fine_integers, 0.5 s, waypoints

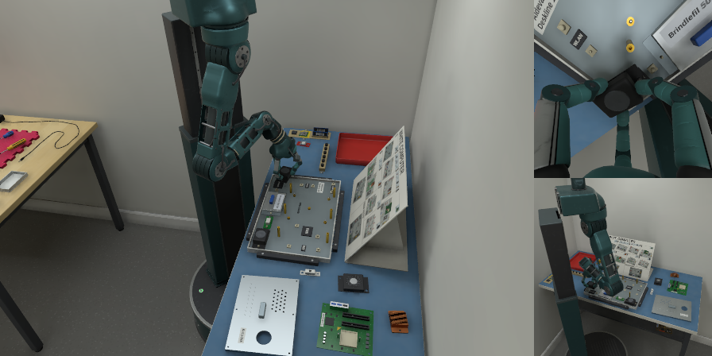R 66 183 66, 0 2 -100, -49 -87 -1, 42, tips 0 -31 151, 23 13 149, -27 15 150. Base. Camera 1159 -485 1043, -69 38 -62, 51 86 -5
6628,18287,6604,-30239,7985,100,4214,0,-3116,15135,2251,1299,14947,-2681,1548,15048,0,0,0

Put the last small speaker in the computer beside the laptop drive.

6512,15263,4932,-30731,5091,204,2722,0,120,13446,-192,-496,13468,519,-1002,12848,30,0,4
